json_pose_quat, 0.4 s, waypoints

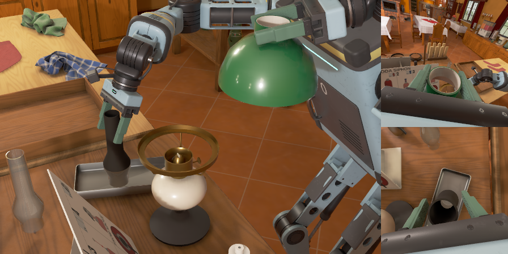R 657 -118 170, 40 13 -91, 32 -95 1, 72. L 446 241 546, 91 -33 -26, -35 -94 0, 57. Base. Camera 789 884 825, -27 -79 -54, -94 33 0
{"right": {"position": [0.657, -0.118, 0.170], "rotation": [0.031, -0.964, -0.159, -0.211], "gripper": 0.072}, "left": {"position": [0.446, 0.241, 0.546], "rotation": [0.108, 0.783, -0.139, 0.597], "gripper": 0.057}, "base": [0.000, 0.000, 0.000]}

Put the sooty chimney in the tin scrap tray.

{"right": {"position": [0.624, -0.130, 0.286], "rotation": [0.032, -0.964, -0.159, -0.212]}, "left": {"position": [0.446, 0.241, 0.547], "gripper": 0.052}}
